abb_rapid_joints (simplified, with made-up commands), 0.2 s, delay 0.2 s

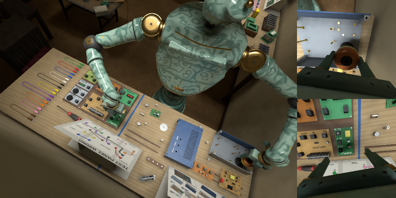R joints 56 62 -75 110 95 -93 75, 394 -313 130, 0 1 -100, 0 100 1, 110. L joints 40 76 -62 85 101 -74 11, 375 529 95, 1 0 -100, 32 95 0, 69. Torso joints 399. Base. Camera 685 -91 1034, -45 -7 -89, -33 94 10
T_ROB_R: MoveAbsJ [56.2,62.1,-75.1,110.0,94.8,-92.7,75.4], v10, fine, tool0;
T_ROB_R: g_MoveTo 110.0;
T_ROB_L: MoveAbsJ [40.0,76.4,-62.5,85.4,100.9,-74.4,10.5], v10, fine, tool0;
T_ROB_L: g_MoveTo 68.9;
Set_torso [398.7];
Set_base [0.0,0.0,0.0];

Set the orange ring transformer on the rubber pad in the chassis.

T_ROB_R: MoveAbsJ [56.1,62.2,-75.1,110.1,94.7,-92.6,75.3], v10, fine, tool0;
T_ROB_L: MoveAbsJ [39.4,75.5,-62.6,84.4,100.1,-73.4,10.1], v30, fine, tool0;
T_ROB_L: g_MoveTo 58.8;
Set_base [0.0,0.3,0.0];
